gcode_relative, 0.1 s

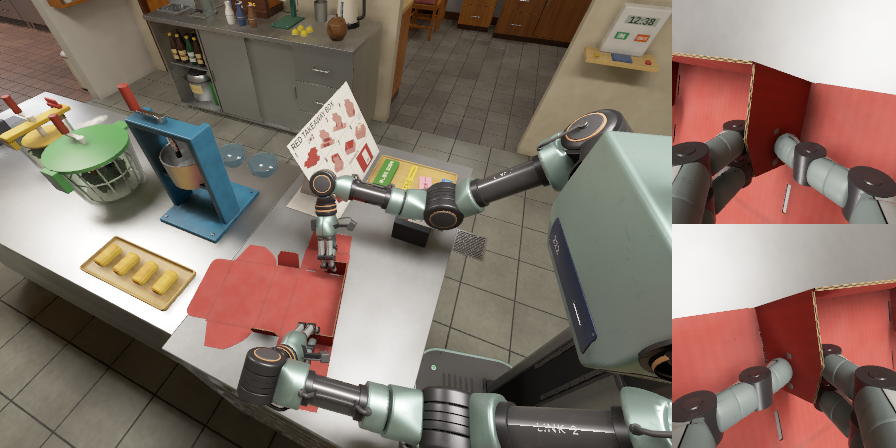R 573 -130 38, -18 57 -80, 10 82 56, 0, tips 0 -3 142, 12 10 147, -12 10 147. L 571 89 39, -17 -58 -80, -14 82 -56, 0, tips 0 2 143, 12 -12 147, -12 -11 147. Base. Camera 451 344 796, 14 -63 -76, -98 -20 -1

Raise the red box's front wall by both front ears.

T1 G91 G1 X-0.2 Y-0.5 Z-0.2 A0.1 B0.6 C-0.3 S0.0
T2 G91 G1 X-0.7 Y0.0 Z0.5
